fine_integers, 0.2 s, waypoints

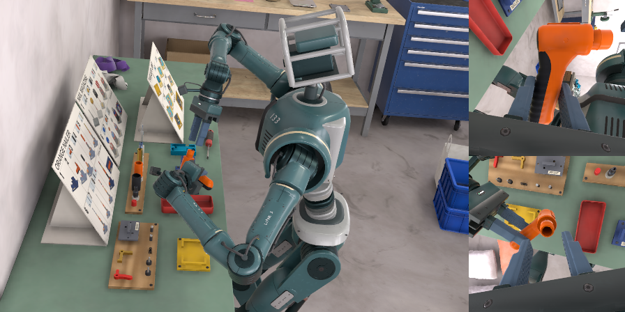R 344 57 1099, 17 30 -94, 53 -83 -17, 40. L 317 120 1006, -32 -87 -37, -39 -23 89, 31. Base. Camera 168 1683 1961, 3 -87 -48, -99 -9 11
34371,5677,109898,-27660,-7624,-3675,3966,31669,12005,100591,18489,-6144,-366,3130,0,0,0

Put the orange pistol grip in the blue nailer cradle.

35019,6255,108415,-27475,-7526,-3675,3777,31679,12020,100595,18488,-6149,-360,0,6,-1,-1
